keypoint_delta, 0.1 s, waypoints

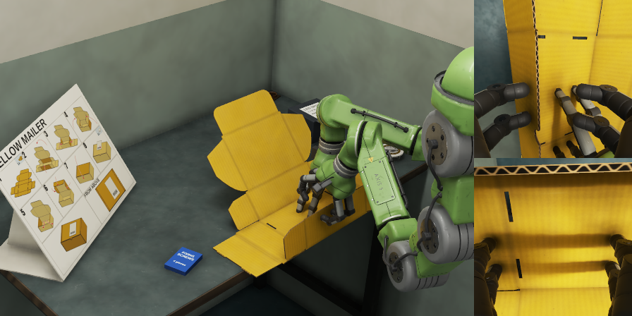R 258 1061 1625, -1 100 0, -72 0 -70, 126, tips 18 -74 146, 18 75 147, -18 74 147, -18 -74 146. L 225 1009 1513, -29 91 30, -63 -42 65, 47, tips 18 31 131, 18 -32 130, -18 -32 131, -18 31 130. Base. Camera 1876, 2 50 86, 100 -3 0

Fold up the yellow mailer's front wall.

R500510500495500493507501503t499502501i500498501m500500500r500502501 L488505511511507490491493511t500500500i500505499m500504499r500499500 B500500500
